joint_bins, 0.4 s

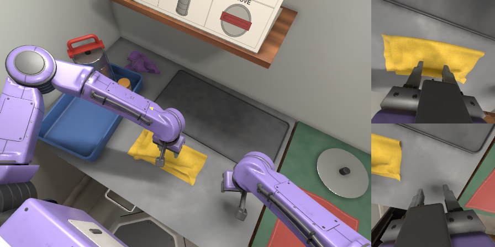R joints 134 36 40 120 -48 -67 50, 423 -158 96, 0 1 -100, 50 -86 0, 50. L joints 110 32 60 113 -59 -78 105, 428 90 52, 0 0 -100, 14 -99 -1, 50. Torso joints 684. Base. Camera 219 -79 798, 40 22 -89, 55 -84 4

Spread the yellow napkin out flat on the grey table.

128 128 128 128 128 128 128 135 124 128 125 127 121 133 127 135 128 128 128 128
